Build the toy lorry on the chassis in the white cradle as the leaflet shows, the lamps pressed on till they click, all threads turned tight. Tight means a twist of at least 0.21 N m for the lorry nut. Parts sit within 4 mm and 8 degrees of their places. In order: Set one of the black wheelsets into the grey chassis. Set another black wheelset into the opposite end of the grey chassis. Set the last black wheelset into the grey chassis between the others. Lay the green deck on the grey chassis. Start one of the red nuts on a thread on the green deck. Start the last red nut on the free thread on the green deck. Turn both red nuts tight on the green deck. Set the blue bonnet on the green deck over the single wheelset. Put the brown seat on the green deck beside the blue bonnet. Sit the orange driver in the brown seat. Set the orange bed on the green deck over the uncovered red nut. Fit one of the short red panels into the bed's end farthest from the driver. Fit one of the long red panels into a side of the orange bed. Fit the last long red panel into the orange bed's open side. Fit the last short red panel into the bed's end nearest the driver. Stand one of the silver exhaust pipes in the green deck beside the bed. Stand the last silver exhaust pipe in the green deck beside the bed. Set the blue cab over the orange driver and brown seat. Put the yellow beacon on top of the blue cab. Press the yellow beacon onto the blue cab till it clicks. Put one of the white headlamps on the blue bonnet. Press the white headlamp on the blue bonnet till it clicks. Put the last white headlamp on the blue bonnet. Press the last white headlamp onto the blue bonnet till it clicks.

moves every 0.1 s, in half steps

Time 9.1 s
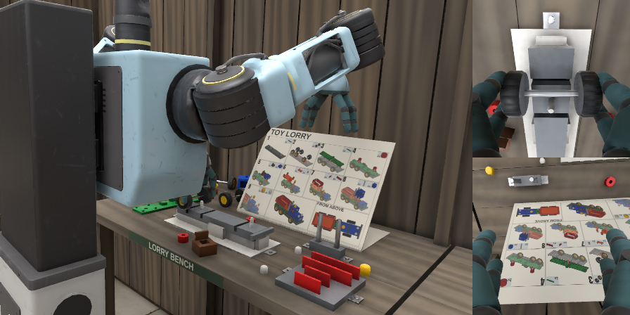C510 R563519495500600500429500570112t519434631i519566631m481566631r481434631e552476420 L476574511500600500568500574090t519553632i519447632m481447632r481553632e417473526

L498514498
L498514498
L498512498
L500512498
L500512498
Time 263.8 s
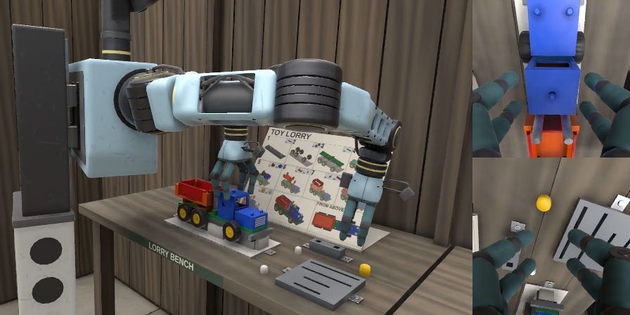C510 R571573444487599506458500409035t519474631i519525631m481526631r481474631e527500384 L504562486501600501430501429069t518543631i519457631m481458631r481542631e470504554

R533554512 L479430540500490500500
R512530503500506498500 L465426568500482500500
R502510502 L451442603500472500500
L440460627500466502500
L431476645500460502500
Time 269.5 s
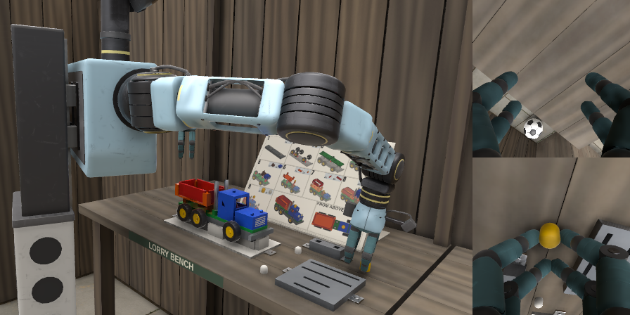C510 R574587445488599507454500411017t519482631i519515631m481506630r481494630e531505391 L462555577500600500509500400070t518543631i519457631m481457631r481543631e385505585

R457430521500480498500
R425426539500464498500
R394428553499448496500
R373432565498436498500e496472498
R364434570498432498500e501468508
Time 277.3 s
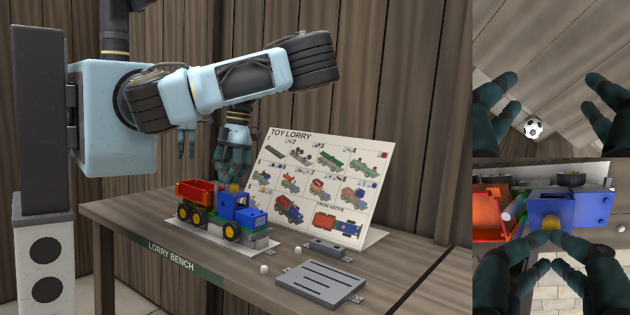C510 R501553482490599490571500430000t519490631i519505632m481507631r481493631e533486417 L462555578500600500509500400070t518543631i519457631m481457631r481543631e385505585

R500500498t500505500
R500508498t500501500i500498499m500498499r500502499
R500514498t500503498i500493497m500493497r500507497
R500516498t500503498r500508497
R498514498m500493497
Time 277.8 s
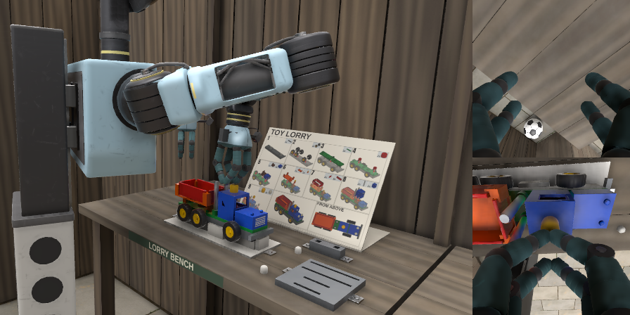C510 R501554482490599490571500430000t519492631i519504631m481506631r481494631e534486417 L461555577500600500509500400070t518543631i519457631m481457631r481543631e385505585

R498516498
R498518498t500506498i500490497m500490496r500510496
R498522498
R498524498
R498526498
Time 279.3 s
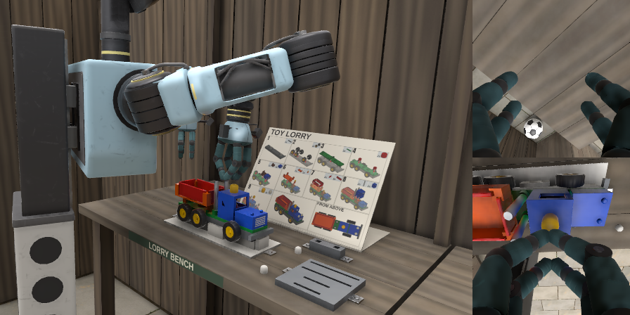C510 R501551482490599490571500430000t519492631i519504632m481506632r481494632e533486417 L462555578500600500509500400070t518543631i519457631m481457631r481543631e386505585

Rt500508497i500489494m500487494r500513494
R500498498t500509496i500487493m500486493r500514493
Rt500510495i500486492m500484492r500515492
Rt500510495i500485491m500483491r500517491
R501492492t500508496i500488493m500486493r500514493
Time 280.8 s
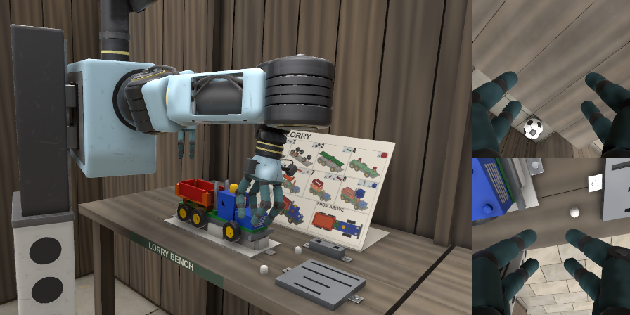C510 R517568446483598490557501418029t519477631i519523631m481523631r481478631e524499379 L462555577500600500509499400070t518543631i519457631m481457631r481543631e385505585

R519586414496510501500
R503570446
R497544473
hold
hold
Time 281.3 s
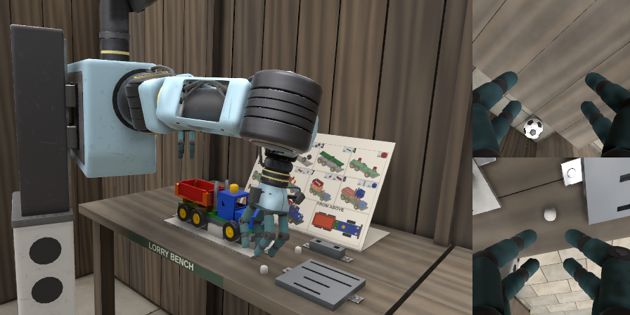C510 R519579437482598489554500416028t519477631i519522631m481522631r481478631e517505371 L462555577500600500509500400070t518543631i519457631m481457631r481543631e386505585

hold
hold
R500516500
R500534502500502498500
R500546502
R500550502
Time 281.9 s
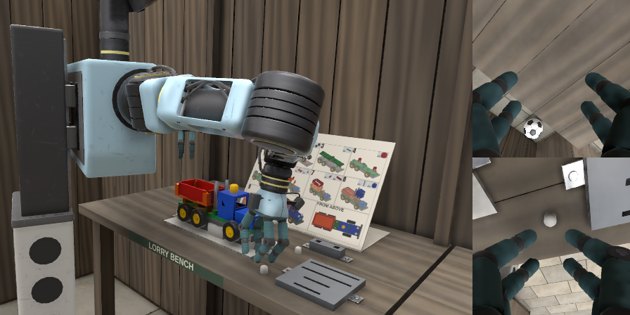C510 R519583438483598489554500416028t519477631i519522631m481522631r481478631e518506372 L462555577500600500509500400070t518543631i519457631m481457631r481543631e386505585

R498544500500500500500
R498536500
R498522498
hold
R498504498
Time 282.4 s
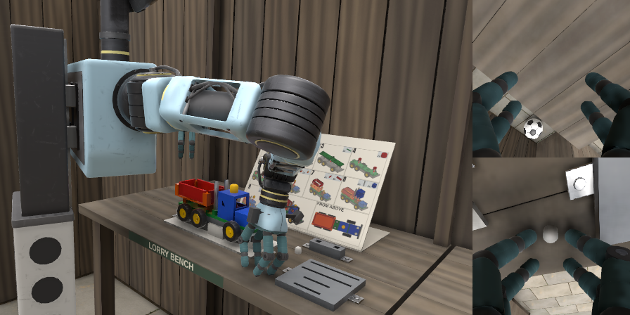C510 R519590438483598488554500416028t519477631i519522631m481522631r481478631e520507374 L462555577500600500509500400070t518543631i519457631m481457631r481543631e386505585

hold
R498500500
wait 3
R498500500
R498500502
hold
hold
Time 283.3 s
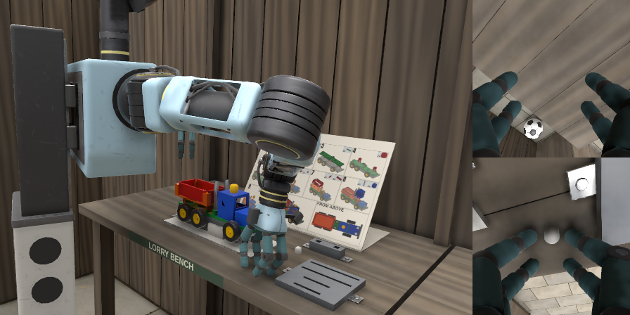C510 R519590438483598489554500416028t519478631i519522631m481522631r481478631e520507374 L462555577500600500509500400070t518543631i519457631m481457631r481543631e386505585

hold
Rt500505500i500495500m500495500r500505500
hold
Rt500505500i500495500m500495500r500505500
Rt500505500i500495500m500495500r500505500
Rt500505500i500495500m500495500r500505500
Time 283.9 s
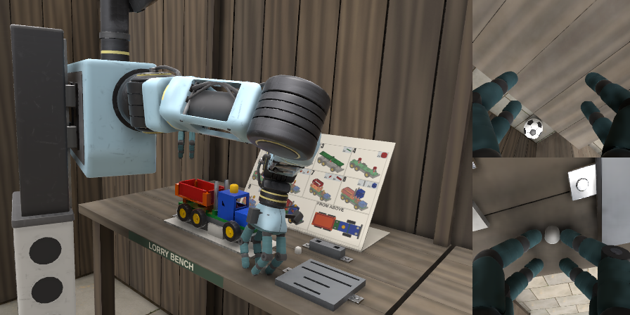C510 R518590438483598489554500416017t519483631i519517631m481516631r481484631e520507374 L462555577500600500509500400070t518543631i519457631m481457631r481543631e386505585

Rt500505500i500495500m500495500r500505500
Rt500501500i500498500m500495500r500505500
Ri500500499m500495500r500505500
Rm500495500r500505500
Rm500495500r500505500
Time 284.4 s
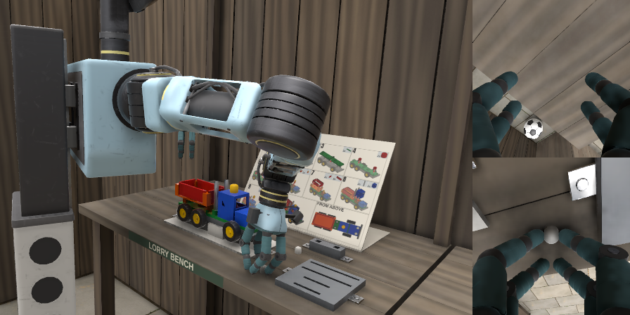C510 R519590438483598489554500416014t519485631i519515631m481509631r481491631e520507374 L462555577500600500509500400070t518543631i519457631m481457631r481543631e386505585

Rm500495500r500505500
Rt500504499i500495499m500496498r500503498
Rt500507498i500490497m500492496r500507496
Rt500509496i500487495m500488493r500511493
Ri500487495r500511494
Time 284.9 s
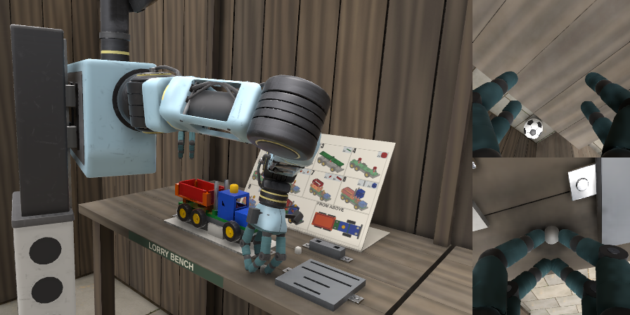C510 R519590438483598489554500416011t519487631i519514631m481505630r481494630e520507374 L462555577500600500509500400070t518543631i519457631m481457631r481543631e386505585

R498498498t500509497i500487495r500511495
R498492498t500505498i500490497m500493497r500507497
R498476500t500503499i500494498m500496498r500504498
R500456502
R499434510
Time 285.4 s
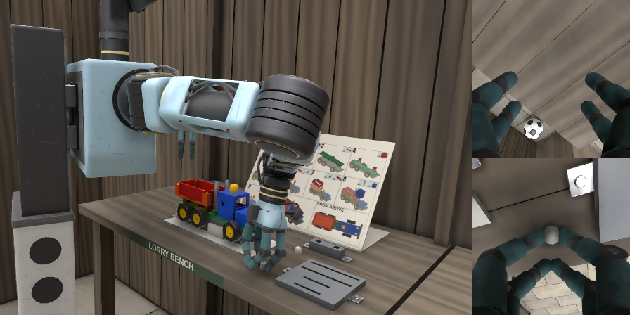C510 R518587438483598489554500416011t519487631i519515631m481506630r481493630e520507373 L462555577500600500509500400070t518543631i519457631m481457631r481543631e386505585

R499416522t500504499i500493498m500495498r500505498
R498408550500502500500t500505498i500492497m500494497r500507497
R498406578t500506498i500490497m500492497r500508497
R498412609500504500500t500507498i500489496m500491496r500509496
R498420627t500508497i500488495m500490495r500510495e566450619
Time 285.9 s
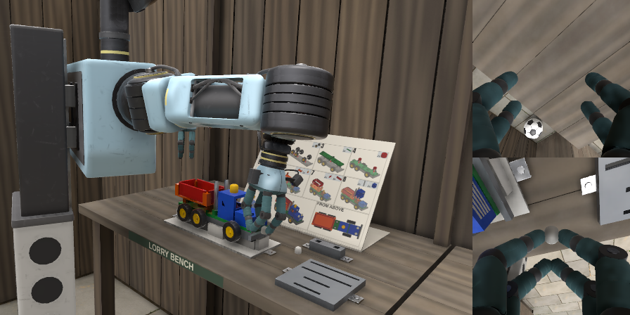C510 R519570449483598489553500415011t519487631i519514631m481506630r481494630e525501380 L462555577500600500509500400070t518543631i519457631m481457631r481543631e386505585

R496434628t500509497i500487495m500489495r500511495e557452624
R494450614500502500500
R495482584
R495512554502502500500t500508497
R499522526
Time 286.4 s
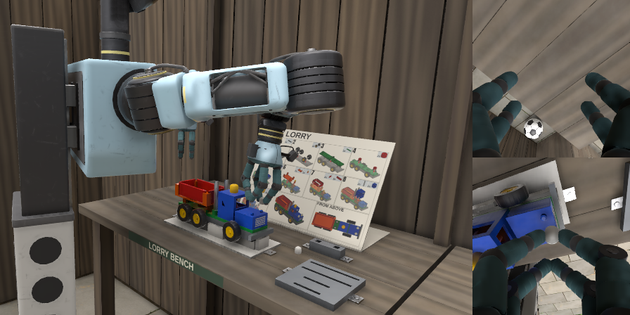C510 R518562470483598488552499415010t519488631i519514631m481505630r481494630e533495401 L462555578500600500509500400070t518543631i519457631m481457631r481543631e386505585

R499516510
Rt500507498i500488496m500491496r500509496
Rt500504499i500492497m500495498r500505498
Rt500503499i500494498m500496498r500504499
hold
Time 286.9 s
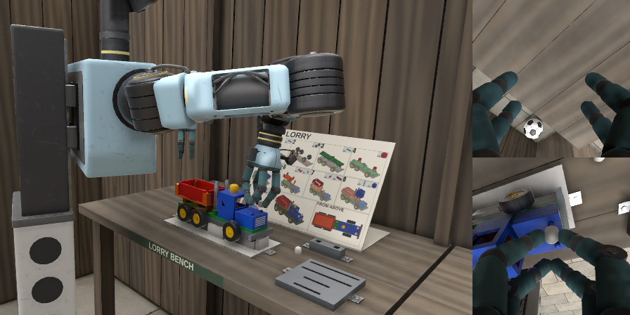C510 R518564472483598489551500414011t519487631i519514631m481506631r481493631e534496403 L462555577500600500509500400070t518543631i519457631m481457631r481543631e385505585

R500502498
R500506500r500505498
R500510500
R500512500
R500512500
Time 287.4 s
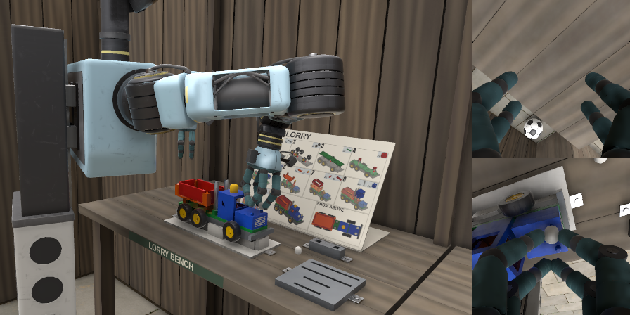C510 R518566472483598489551500414011t519487631i519514631m481506631r481493631e534496403 L462555577500600500509500400070t518543631i519457631m481457631r481543631e385505585

R498512498
R498514498
R498514498500502500500
hold
R500506498
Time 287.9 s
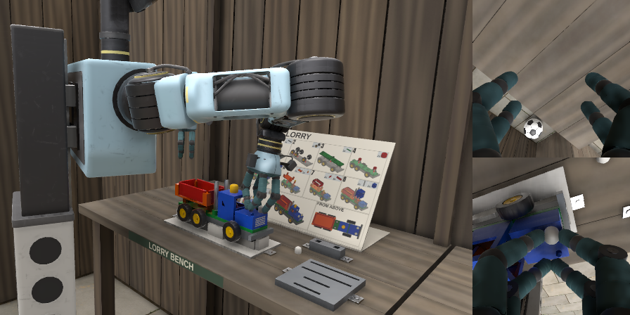C510 R518568472483598489551500414011t519487631i519514631m481506631r481493631e534498404 L461555577500600500509500400070t518543631i519457631m481457631r481543631e385505585

Rt500505498i500492497m500494497r500506497
R500500498t500506498i500491497m500493497r500507497
Ri500490496m500492496r500508496
hold
R498500498
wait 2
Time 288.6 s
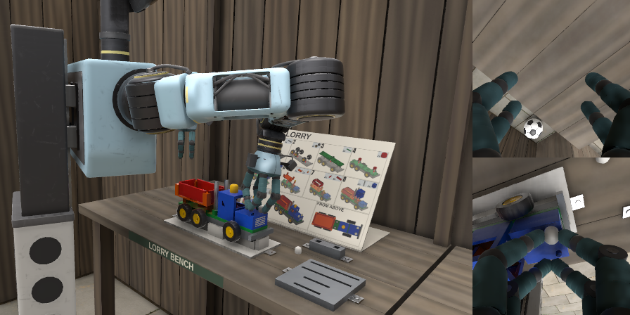C510 R518568472482598489551500414011t518487631i519514631m481506630r481494630e534498404 L462555577500600500509500400070t518543631i519457631m481457631r481543631e386505585

Rt500504499i500493498m500495498r500505498
Rt500501499i500498499m500498499r500501499
R498498498t500499500i500501500m500501500r500499500
Rt500497500i500503500m500503500r500497500
Rt500495500i500505500m500507500r500494500
Rt500493500i500508500m500511500r500489500
R500500498t500497500i500504500
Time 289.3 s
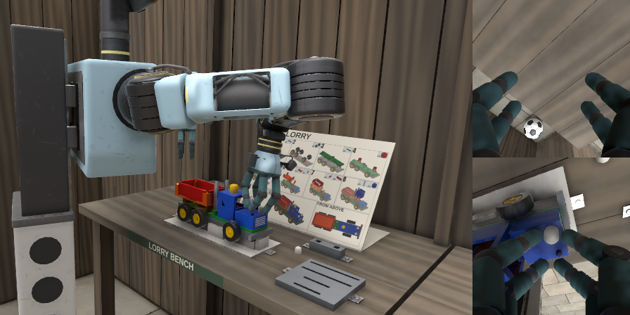C510 R518568472482598489551500414021t518481631i519519631m481512631r481488630e534498404 L462555577500600500509500400070t518543631i519457631m481457631r481543631e385505585

Ri500501500m500507500
Ri500498500
hold
R498498498i500499500
hold
R498492498
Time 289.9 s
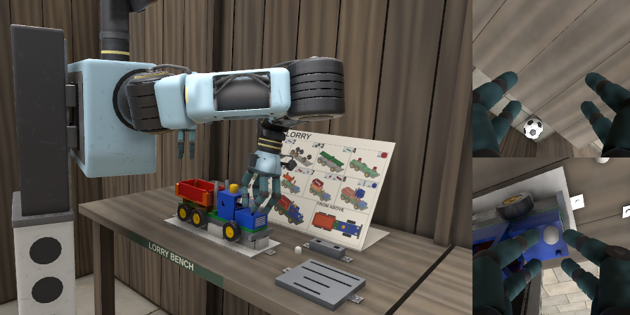C510 R518568472482598489551500414023t518481631i519520631m481519631r481481630e534498403 L462555577500600500509500400070t518543631i519457631m481457631r481543631e385505585

R498478498
R501466496
R501470496
R498482498
hold
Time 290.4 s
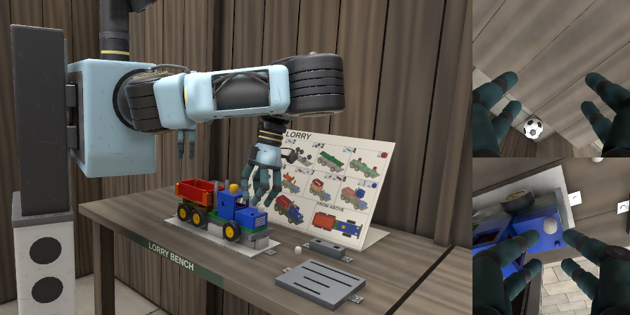C510 R518563472482598490551500414023t518481631i519520631m481519631r481481630e534496403 L462555577500600500509500400070t518543631i519457631m481457631r481543631e385505585

hold
hold
Rt500505500i500495500m500496500r500504500
hold
Rt500505500i500495500
Rt500505500i500495500m500496500r500504500
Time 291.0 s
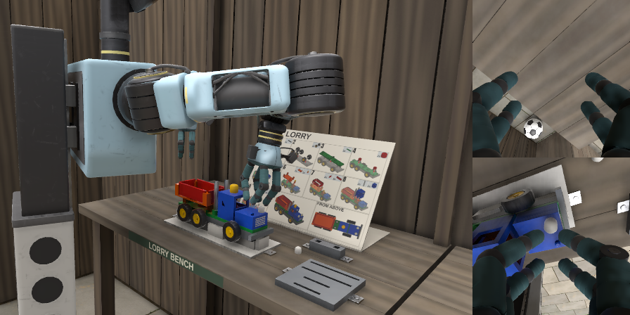C510 R518563472482598489551500414013t518486631i519515631m481516631r481485630e534496403 L462555577500600500509500400070t518543631i519457631m481457631r481543631e385505585

Rt500505500i500495500m500496500
Rt500505500i500495500r500504501
Rt500505500i500495500m500496501r500504501
Rt500505500i500495500m500496500r500504500
Rt500505500i500495500m500496500r500505500
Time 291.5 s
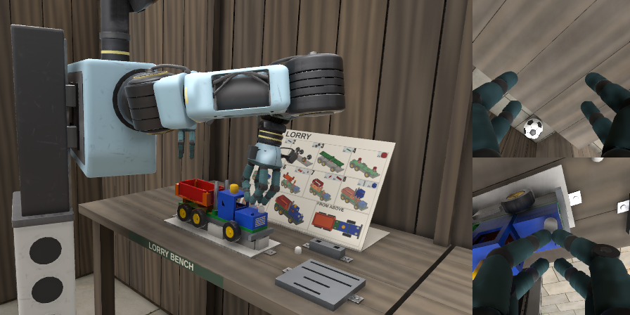C510 R518563472482598489551500414000t518493631i519508631m481510631r481490631e534496403 L462555577500600500509500400070t518543631i519457631m481457631r481543631e385505585

Rt500503500i500496500m500495500r500505500
Rm500495500r500505500
R500506498i500498499m500498500r500502500
R500514498t500505498i500493497m500496498r500505498
R498516498i500492497m500495497
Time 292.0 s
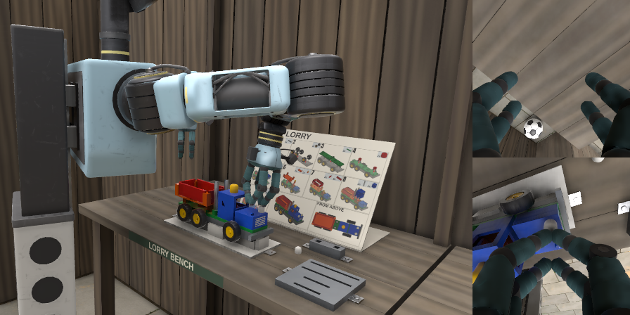C510 R518564472482598489551500414000t518495632i519507632m481507631r481494631e534496403 L462555577500600500509500400070t518543631i519457631m481457631r481543631e385505585

R498514498r500505497
R498512498t500505498i500493497m500496498
R499514496t500507497i500490495m500493497r500508496
R499516496500498502500
R499518496
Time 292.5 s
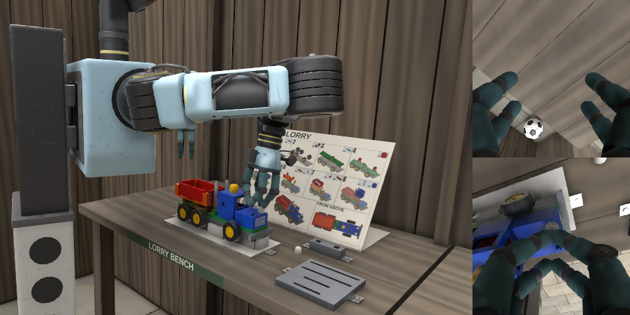C510 R518565472483598490551500414000t518495631i519508631m481507631r481494631e534497403 L461555578500600500509500400070t518543631i519457631m481457631r481543631e386505585

R499520496i500489496
R499522494
hold
hold
R499518494
R501498494
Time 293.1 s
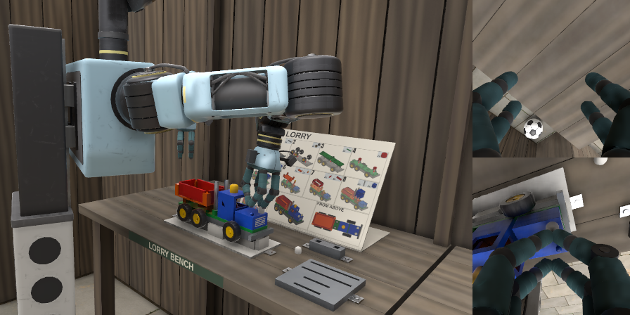C510 R518565472484598490552500414000t518495631i519508631m481507631r481494631e534497403 L461555578500600500509500400070t518543631i519457631m481457631r481543631e386505585

R501476494
R499472496
Rm500492497
Rt500507497i500488495m500491496r500509496
Rt500508496i500487494m500490495r500511495
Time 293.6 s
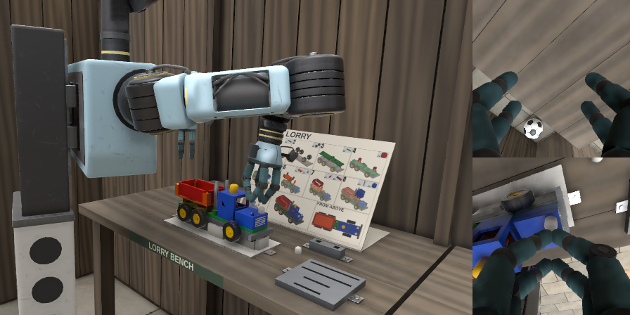C510 R518562472482598489552500414000t518495631i519507632m481506631r481494631e534496402 L462555577500600500509500400070t518543631i519457631m481457631r481543631e385505585

Rt500509496i500486493m500489495r500512495
Rt500510495i500484492m500488494r500513494
R500500498t500511495i500483491m500487493r500514493
Ri500482491m500485493r500515492
R501500496t500505497i500492496m500495497r500506497
Rt500502498i500495497m500498498r500502498
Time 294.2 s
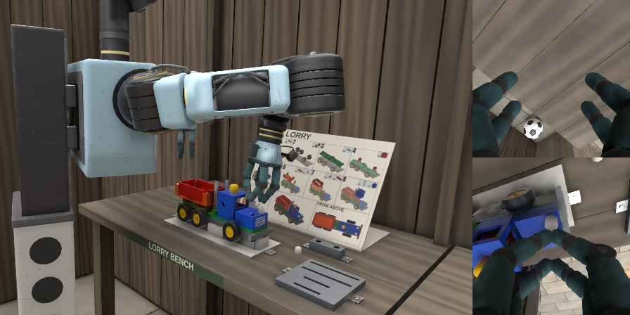C510 R518562472482598489552500414000t518495631i519506631m481506630r481495631e534496402 L462555577500600500509500400070t518543631i519457631m481457631r481543631e385505585

hold
Rm500497499
Rt500503499i500495498m500497499
Rr500503499
Rt500502499i500496498
R513498494500496500500t500500499i500498498m500499499r500501499
R538496485500488500500t500493500i500506499m500506500r500494500
R570500475502476500500t500485501i500515501m500514501r500486501
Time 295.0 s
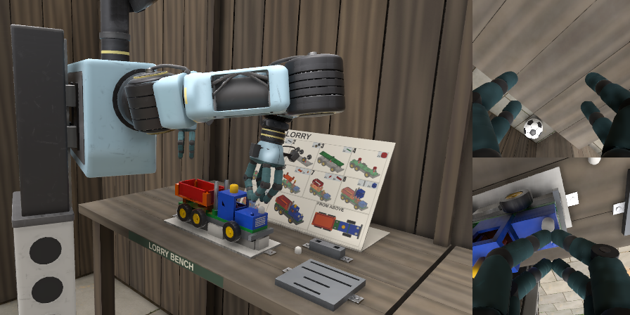C510 R520562471482598489553500415000t518492630i519508630m481508630r481493630e534496402 L462555578500600500509500400070t518543631i519457631m481457631r481543631e385505585

R599510464502464498500t500483501i500516501m500515501r500484501
R608534461500462498500t500489500e498512486
R595562466500466498500r500494500e502518500
R570582475498474498500i500502500m500502500
R542588483
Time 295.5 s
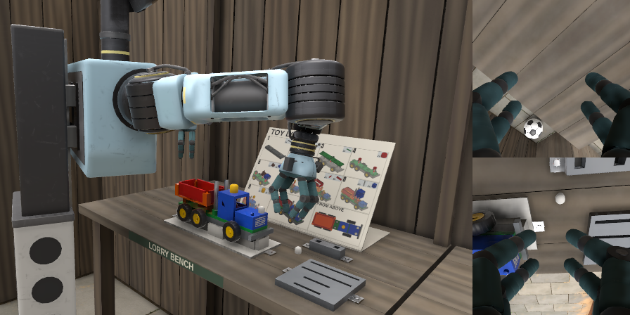C510 R539569465485598486571501429030t518477631i519523631m481523631r481478631e533499399 L462555577500600500509500400070t518543631i519457631m481457631r481543631e385505585

R521574491500490498500t500501500
R507548495i500499500
Rm500499500r500501500
hold
hold
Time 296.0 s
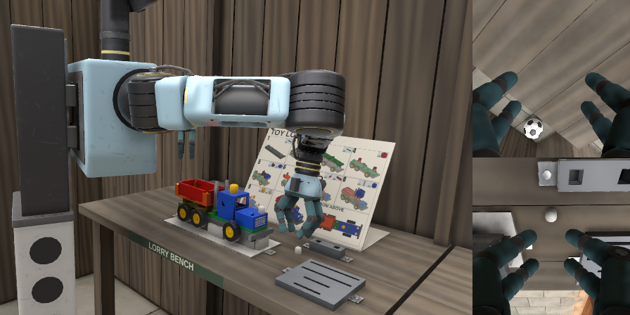C510 R542579464486598485574500433029t518478631i519523631m481522631r481478631e534503401 L462555577500600500509500400070t518543631i519457631m481457631r481543631e385505585

hold
R498516498
R498534498
R498548498498500500500
R500550498
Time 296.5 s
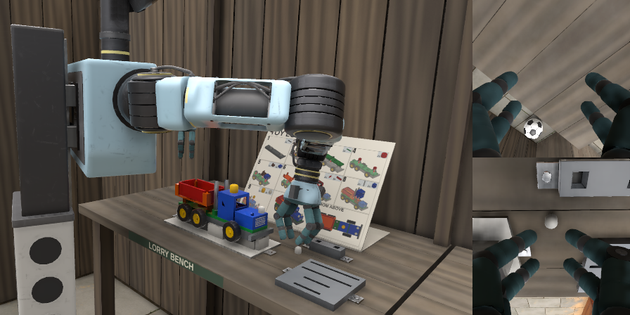C510 R542584464486598485574500433028t518478631i519522631m481522631r481478631e534505402 L462555577500600500509500400070t518543631i519457631m481457631r481543631e385505585

R500544498
R498536498
R498522498
hold
hold
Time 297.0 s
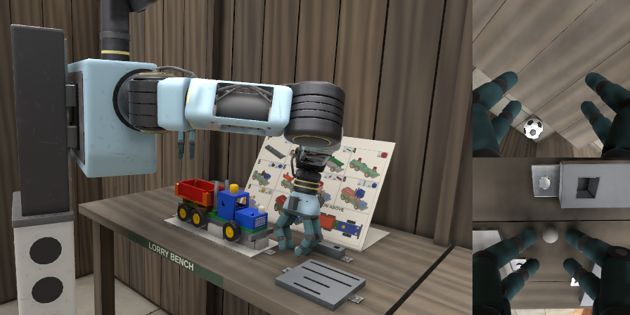C510 R542590464486598484574500433028t518478631i519522631m481522631r481478631e535507403 L462555577500600500509500400070t518543631i519457631m481457631r481543631e385505585

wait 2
Rt500505500i500494500m500495500r500505500
hold
Rt500505500i500494500m500495500r500505500
Rt500505500i500494500m500495500r500505500
Rt500505500i500494500m500495500r500505500
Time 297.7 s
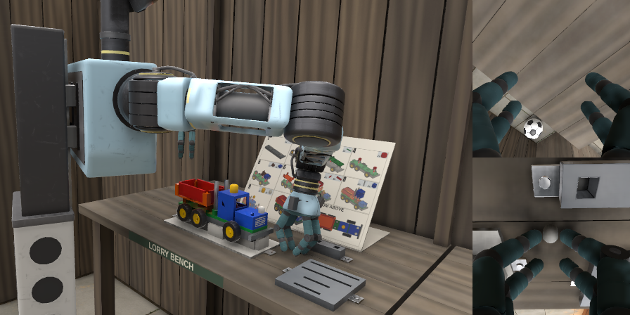C510 R542590464486598484574500433016t518484631i519516631m481516631r481484631e535507403 L462555577500600500509500400070t518543631i519457631m481457631r481543631e385505585

Rt500505500i500494500m500495500r500505500
Rt500499500i500499500m500495500r500505500
Rt500499500m500495500r500505500
Rm500495500r500505500
Rm500495500r500505500
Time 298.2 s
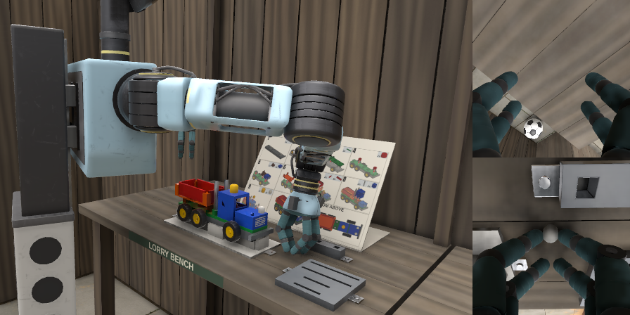C510 R542590464486598484574499433014t518484631i519515632m481509631r481491631e535507403 L462555577500600500509500400070t518543631i519457631m481457631r481543631e385505585

Rm500495500r500505500
Rt500504499i500494498m500497499r500503499
Rt500507498i500489496m500493496r500507496
Rt500510496i500485493m500489493r500511493
Ri500486494m500489494
